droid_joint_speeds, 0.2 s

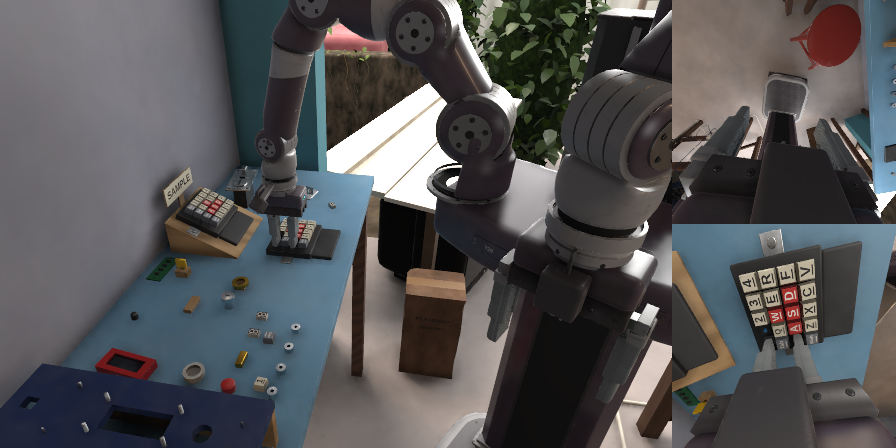R joints 71 36 29 100 -1 16 77, 178 -526 37, 0 0 -100, -54 84 0, 28. L joints -26 -1 22 114 0 45 26, 331 56 250, 0 0 -100, 0 -100 0, 94. Torso joints 742. Base. Camera 690 123 585, -61 -59 -53, -69 72 -1

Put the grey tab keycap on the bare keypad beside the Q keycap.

[-0.01, -0.02, 0.00, 0.01, 0.00, 0.01, 0.01, 0.70, 0.00, 0.00, 0.00, 0.01, 0.00, -0.01, 0.00, 0.00, 0.002, 0.000, 0.000, 0.00]
